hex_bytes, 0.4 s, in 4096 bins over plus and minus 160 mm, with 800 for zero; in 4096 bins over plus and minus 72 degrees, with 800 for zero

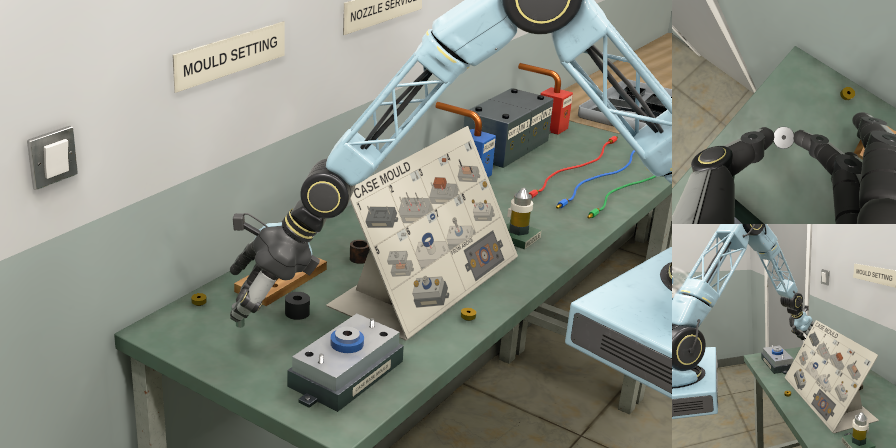R -144 924 1513, -53 84 6, 8 -1 100, 24, tips 0 -25 176, 30 97 175, 0 22 178, -30 97 175. Base. Camera 1023, 1 45 89, 100 -2 0

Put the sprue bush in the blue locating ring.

4E76AB3EE8277FF7D2EFB8008008008007E280B8008008008007E7808800800800
